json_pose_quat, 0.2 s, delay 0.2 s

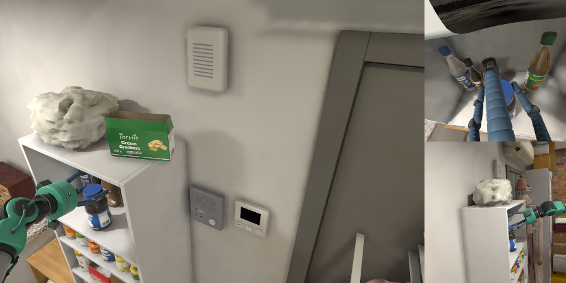R 502 251 177, 91 24 -35, 39 -79 47, 87. Camera 52 -485 765, 76 44 -48, 50 -87 0
{"arm": {"position": [0.502, 0.251, 0.177], "rotation": [0.074, 0.758, 0.314, 0.567], "gripper": 0.087}}

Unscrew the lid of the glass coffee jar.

{"arm": {"position": [0.504, 0.245, 0.178], "rotation": [0.178, 0.802, 0.171, 0.544]}}
